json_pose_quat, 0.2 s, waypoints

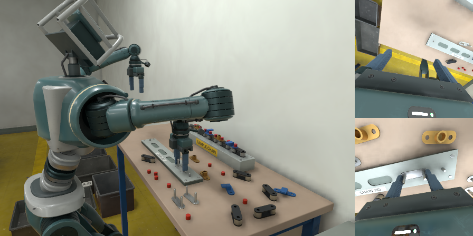R 374 -133 884, 1 0 -100, -14 -99 0, 59. L 421 365 1130, 0 0 -100, 0 -100 0, 110. Base. Camera -164 -906 1316, 54 80 -25, 83 -56 0
{"right": {"position": [0.374, -0.133, 0.884], "rotation": [0.000, 0.998, -0.070, 0.007], "gripper": 0.059}, "left": {"position": [0.421, 0.365, 1.130], "rotation": [0.001, 1.000, 0.001, 0.000], "gripper": 0.110}, "base": [0.000, 0.000, 0.000]}

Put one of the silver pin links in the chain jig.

{"right": {"position": [0.374, -0.132, 0.885], "gripper": 0.071}, "left": {"position": [0.421, 0.364, 1.130]}, "base": [0.000, 0.001, 0.000]}
